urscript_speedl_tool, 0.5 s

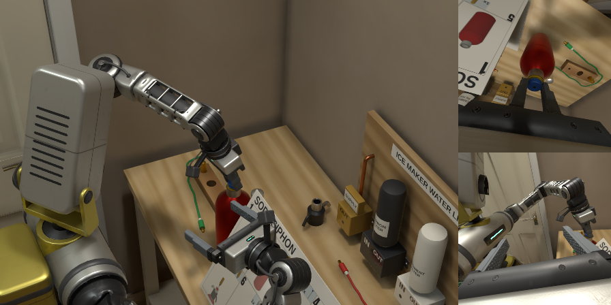R -37 1067 1073, -67 7 74, 74 0 68, 110. L 1 1214 1357, 27 95 16, -55 2 83, 27. Base. Camera 1450, 0 64 77, 100 1 0

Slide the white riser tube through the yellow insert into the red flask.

speedl(in_tool([0.000, 0.000, 0.000, 0.00, 0.00, 0.00]), a=5) # right
rq_move(0) # right
speedl(in_tool([-0.001, 0.000, -0.001, 0.00, 0.00, 0.00]), a=5) # left
rq_move(149) # left
set_base([0.000, 0.000, 0.000])
